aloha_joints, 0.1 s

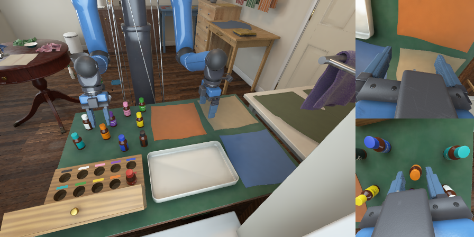R joints 0 -4 117 0 -93 1, 472 -214 94, 34 0 -94, -1 -100 0, 46. L joints 4 13 103 0 -115 -94, 498 244 113, 0 0 -100, -100 0 0, 94. Torso joints 675. Base. Camera 1023 -44 569, -71 21 -67, 25 97 3
[0.069, 0.222, 1.791, 0.002, -2.014, -1.640, 1.00, -0.009, -0.078, 2.047, -0.006, -1.620, 0.012, 0.49, 0.675, 0.000, 0.000, 0.000]

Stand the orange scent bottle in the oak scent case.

[0.069, 0.222, 1.792, 0.002, -2.014, -1.640, 1.00, -0.010, -0.085, 2.013, -0.010, -1.578, 0.023, 0.49, 0.675, 0.000, 0.000, 0.000]
